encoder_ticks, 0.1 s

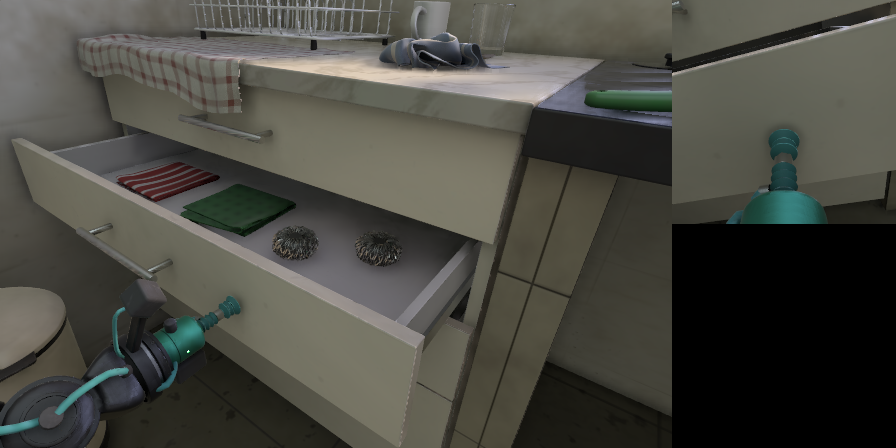R joints -63 70 16 16 -55 33 51, 265 622 32, 0 100 0, 100 0 0, 40. Torso joints 238. Camera 569 399 337, -51 72 -47, 80 60 3
1327,2842,16,16,1419,2424,2623,40,238

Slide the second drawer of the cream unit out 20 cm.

1351,2837,11,11,1398,2445,2638,40,238
